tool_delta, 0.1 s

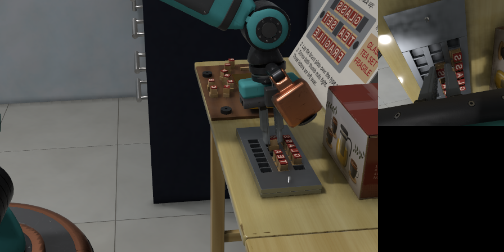R 157 559 1028, 10 99 -12, 99 -9 12, 14. Camera 606, -1 46 89, 100 2 0

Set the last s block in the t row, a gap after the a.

R501499503502503500486
